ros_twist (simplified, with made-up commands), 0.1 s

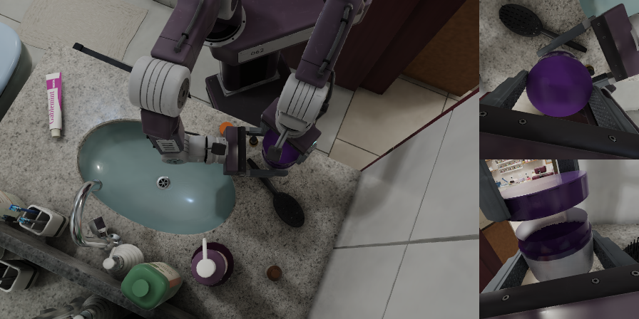R 401 -144 82, 34 92 -21, 94 -35 0, 89. L 399 -148 167, 0 0 -100, -89 -46 0, 93. Camera 594 -332 1005, -23 9 -97, 35 94 0

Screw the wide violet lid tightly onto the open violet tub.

right_twist: {linear: {x: 0.000, y: 0.000, z: 0.000}, angular: {x: 0.00, y: 0.00, z: 0.00}}
right_gripper: {position: 0.080}
left_twist: {linear: {x: 0.004, y: 0.004, z: -0.045}, angular: {x: 0.00, y: 0.00, z: 0.00}}
left_gripper: {position: 0.083}
